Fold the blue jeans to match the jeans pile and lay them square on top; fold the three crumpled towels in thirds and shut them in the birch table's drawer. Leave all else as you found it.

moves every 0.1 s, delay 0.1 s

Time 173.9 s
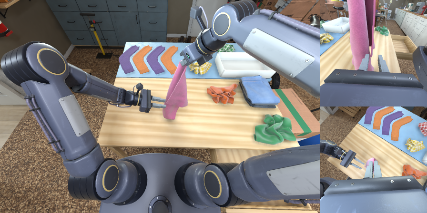C558 R523583353470584546579495561003e579533258 L508639342594534505505500400026e429551308

L514504499
L513504500
L511504500
L510502501
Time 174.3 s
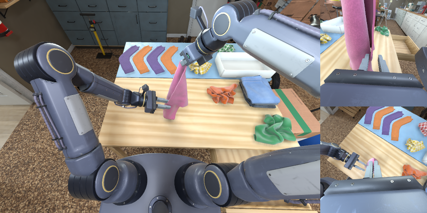C558 R523583353470584546579495561003e579533258 L514641342594534505505500400026e431553312

L506501500
hold
hold
hold
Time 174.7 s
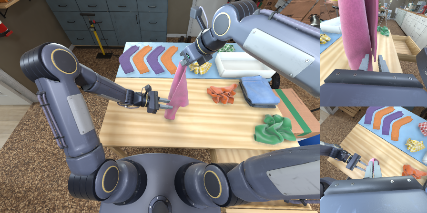C558 R523583353470584545579495561003e579533258 L516642342594534505505500400026e433554313

L500499499500500500474
hold
hold
hold
